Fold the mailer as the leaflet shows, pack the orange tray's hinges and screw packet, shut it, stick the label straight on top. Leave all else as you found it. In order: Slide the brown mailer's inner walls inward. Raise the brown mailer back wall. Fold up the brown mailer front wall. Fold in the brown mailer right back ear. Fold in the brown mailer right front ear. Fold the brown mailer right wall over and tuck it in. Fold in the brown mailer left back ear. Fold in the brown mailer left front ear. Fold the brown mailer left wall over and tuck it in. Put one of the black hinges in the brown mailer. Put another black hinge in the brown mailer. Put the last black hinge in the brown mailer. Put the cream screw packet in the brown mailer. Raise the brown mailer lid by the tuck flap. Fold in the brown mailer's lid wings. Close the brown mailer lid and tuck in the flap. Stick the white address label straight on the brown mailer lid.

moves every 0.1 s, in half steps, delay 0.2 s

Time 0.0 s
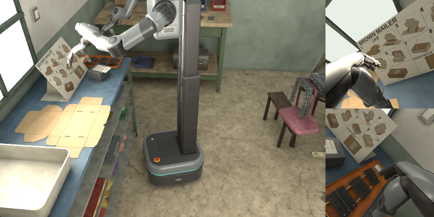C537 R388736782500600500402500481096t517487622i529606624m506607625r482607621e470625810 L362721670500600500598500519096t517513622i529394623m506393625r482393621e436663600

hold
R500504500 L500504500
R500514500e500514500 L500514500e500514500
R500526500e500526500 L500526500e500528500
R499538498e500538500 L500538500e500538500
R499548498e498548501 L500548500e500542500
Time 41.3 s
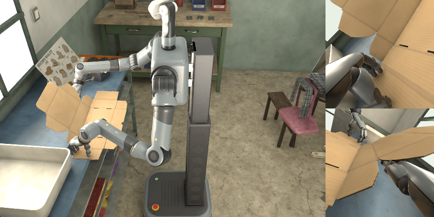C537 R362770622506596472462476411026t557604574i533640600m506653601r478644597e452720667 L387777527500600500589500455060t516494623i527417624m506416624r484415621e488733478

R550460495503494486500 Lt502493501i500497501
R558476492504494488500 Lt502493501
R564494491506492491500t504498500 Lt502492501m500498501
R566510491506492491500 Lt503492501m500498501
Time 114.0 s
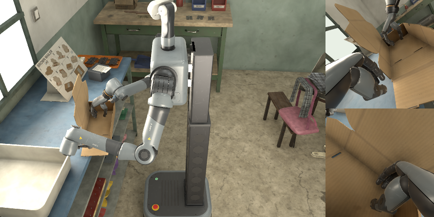C537 R398774599498600500400498495036t517520624i526572624m506573625r485573621e490740660 L379770534491594532526534410010t517467624i525440625m506440624r486440621e475733482

R502524499 L495504549
R504532499t500502500 L504500517
R504534499 L524500500504508502500
L544502501508516502500
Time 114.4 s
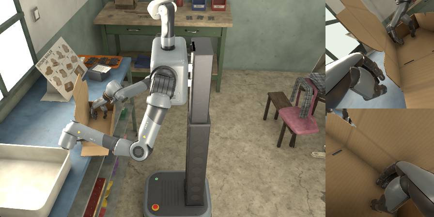C537 R398776599498600499400498495035t516521623i526572624m506573625r485573621e490740659 L374771545489594532531534411010t517467624i525440625m506440624r486440621e470734488

Rt502500501 L554502505508520502500
L554500509508522502500
Rt503500501m500501500 L551498518516520502500
Rt504500501 L545496527524516500500
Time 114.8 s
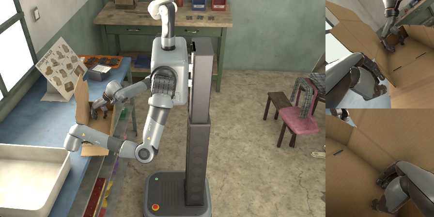C537 R398776599499600499400499495035t515521623i526572624m506572624r485573621e490740659 L386771546492592539517540410010t517467624i525440625m506440624r486440621e477735486

L539496536527514501500
L535498544527510501500
Rt505499502 L523500552523506501500
Ri500501501 L514500556520502501500m500499501
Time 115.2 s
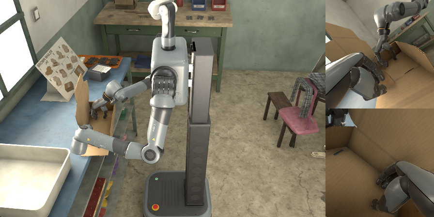C537 R398776599499600499400499495035t515521623i526572624m506573624r485573621e490740659 L396770554495582557508557418010t517467624i525440625m506441624r486440621e483738489

Rt506499502 L501502555514496500500
L492506552510490500500
Rt506498501 L482508548507488500500r500498501
Ri500499499 L478508542506486501500
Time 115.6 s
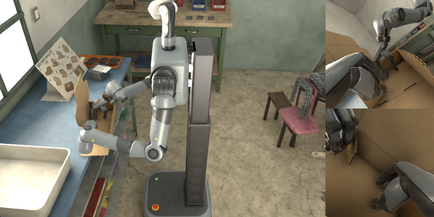C537 R398776599499600499400499495035t516522624i526573625m506573624r485573621e490740659 L398769566492575566509566426010t517467624i525440625m506440625r486441620e485741495

R500534500 L484504526503490501500
L493502500500498500500
Rt505498501 L508492458496510498500
L520484419491516497500
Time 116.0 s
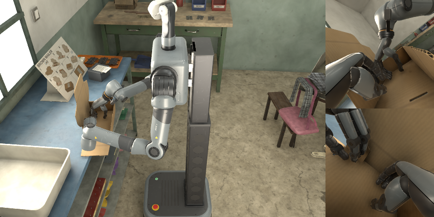C537 R398776599499600499400499495035t517521624i526572624m506573624r485573621e490740659 L396770571488573567513568428010t517467624i525440625m506440625r486439621e486743499

Rt505498501 L525486401484514498500
L525492398479510497500
L529496403475504495500
L534498412476502497500
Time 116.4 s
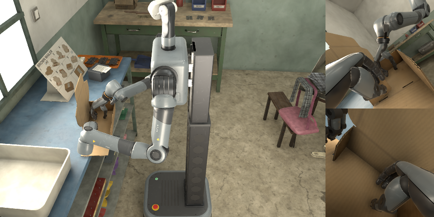C537 R398776599499600499400499495036t517521624i526572624m506573624r485573621e490740659 L402767552494580559507560420010t517467624i525440625m506440625r486439621e488738487

L555502431484502498500r500501500
L573506455493500497500
L590508475501500497500e593488495
L598508491
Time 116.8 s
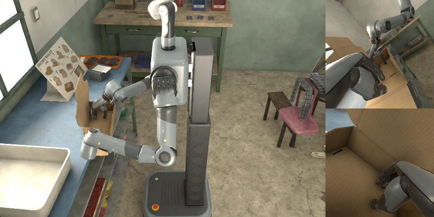C537 R398776599499600499400499495036t517520624i526572624m506573624r485573621e490740659 L412767537495587549507550413010t517467624i525440625m506440625r486439621e496734480

L593510509504502499500
Rm500500501 L580512525507502500500
L538510549509500499500
L495506564509500499500
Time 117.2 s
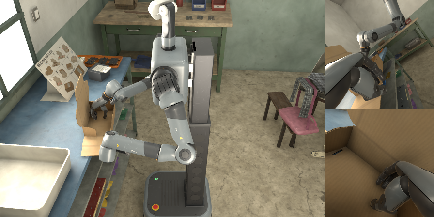C537 R398776599499600499400499494036t517521624i526572624m506573624r485573621e490740659 L433768537495586551507552415010t517467624i525440625m506440625r486440621e518731480

Rm500499500 L459502550
L439502524
L433502512502500499500
L433500512r500499500
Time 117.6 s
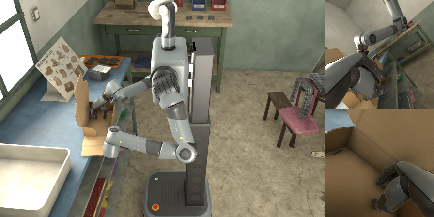C537 R398776599499600499400499494035t517521624i526572624m506573625r485573621e490740659 L432769548495583555506555417010t517467624i525440625m506440625r486440621e519733484

L434500520503500501500
L439498532
L450498544504500499500
L460500551507500500500
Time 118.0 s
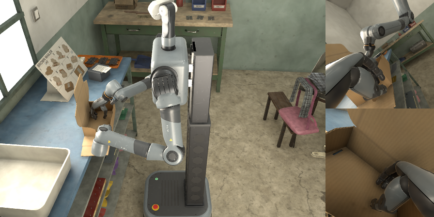C537 R398776599499600499400499495035t517521624i526572624m506572625r485573621e490740659 L417769553496582557506557418010t517467624i525440625m506440625r486440621e502738486

L474502554510500500500m500499500
Rm500501499 L487502555513500501500
L502506552514502500500
Rt505499501 L511508545513506501500i500498501
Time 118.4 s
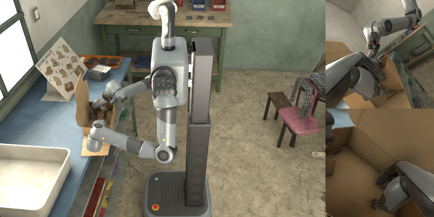C537 R398776599499600500400499495035t517520624i526572624m506572625r485573621e490740659 L411768565496578563506563423010t517467624i525442624m506440625r486439621e496741492

L508506526508504502500i500498501
L501502502i500498501
Ri500501501 L496498466497498499500
L497496435492496498500i500499500
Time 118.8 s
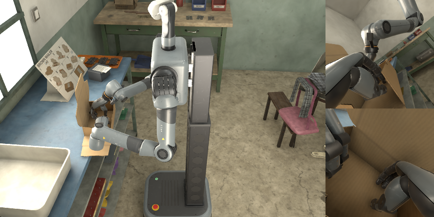C537 R398776599499600499400499495036t517520624i526572624m506573624r485573621e490740659 L414769571497573568503568427010t517467624i525440625m506440625r486439621e496742495

L499496421492494498500
L505496422492496498500i500500499
L510496423489498498500
L513496431489500498500i500501500
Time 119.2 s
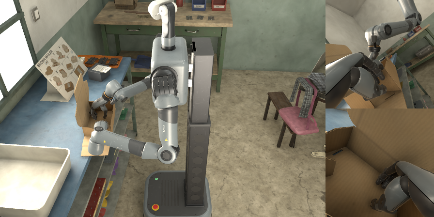C537 R398776599499600499400499495036t517521624i526573625m506573624r485573621e490740659 L414768557495577564506564423011t517467624i525439625m506440625r486439621e499740490

L507500457492500498500
hold
L494502499
Rt505499500i500500499 L496502501
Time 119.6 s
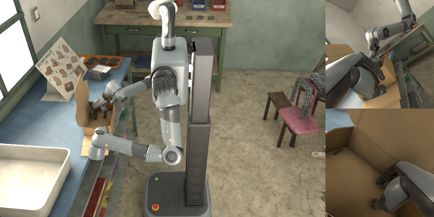C537 R398776599499600499400499495036t517521624i526573625m506573624r485573621e490740659 L417767545495581559507559419011t517467624i525440625m506440625r486439621e504736483

hold
L502504496t500502500i500498500m500498500r500498500
Rt503500501 L536516485504494499500t500508500i501492500m500492500r499492500
R503530501t501504500i500498500 L574528474507490500500t500513500i501487500m500487500r499488500
Rt501509499i500496500m500498500 L587534472510488500500t500516500i502484500m500484500r499484500
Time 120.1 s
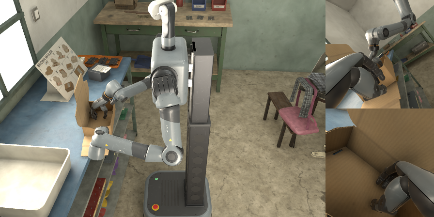C537 R398776599499600499400499495036t517520623i526573624m506573624r485573621e490740659 L418767545495581558507559419011t517467624i525439625m506439625r486439621e504736483

Rt501511499i500494500 L578544476510488500500t500512500i501488500m500488500r499489500
L549566486514492503500r499493500
Rt502508500m500499500 L519588497518498502500
Rt502505500i500500499 L501602502520500501500
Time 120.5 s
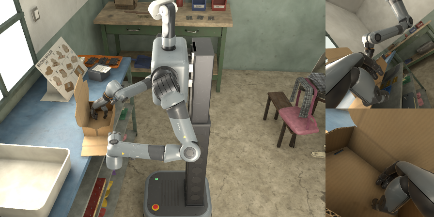C537 R398777599499600499400499495032t515523622i526570624m506572624r485573621e490740659 L435774539489577563513564424043t517483624i526423625m506423625r485423621e525732487

Rt502502500i500502500 L492604506520500501500
Rt502497501i501506501m500502501 L478590510516502502500
L460564513511502502500
Rt503497502 L447522512
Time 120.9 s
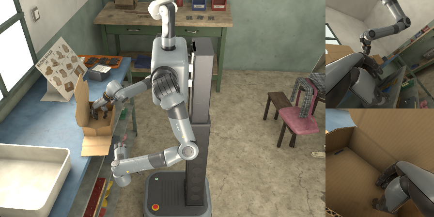C537 R398777599499600499400499495030t515523622i526569624m506571624r485573621e490740659 L437797540486564575512576437048t517485624i526421625m506421625r485421621e515739495

L446482510496500498500
R501530502t503498502i500502500m500502500 L465452505492498498500
Ri500501500 L486434500491498497500
L493426497488500496500
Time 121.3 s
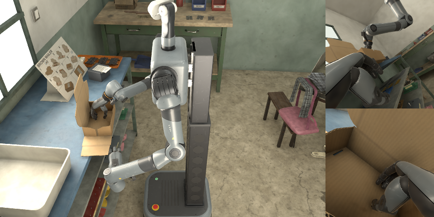C537 R398776599499600499400499495035t516521623i526572625m506572625r485573621e490740659 L428799542486562577511578439048t517485624i526421625m506421625r485421621e507741496

Rt504498501i500499500m500499500 L490424500486500497500
Rm500499500 L486424500481500496500
L484426501475500495500m500498500
L477428506475498495500
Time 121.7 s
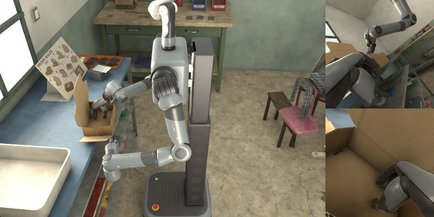C537 R398776599499600499400499495035t516522624i526573625m506573625r485573621e490740659 L426784542487569571513572432047t517485624i526421625m506422625r485421621e514738491

Rt504497501 L468432507475498495500
L457438508477500494500m500497500
Rt504494501 L449444510478500493500
Rt504493501 L446450517479500495500
